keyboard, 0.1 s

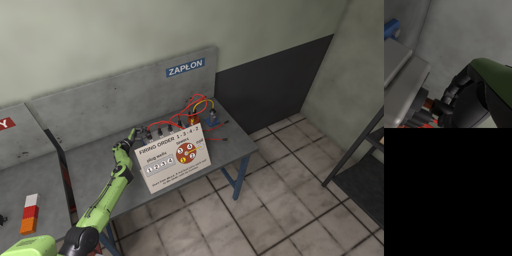R -302 1210 1043, 95 7 32, -31 -7 95, 15, tips 14 29 124, 21 59 125, 4 60 125, -10 43 56. Base. Camera 1348, -1 75 67, 100 1 0

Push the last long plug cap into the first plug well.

> d1 f1 x15
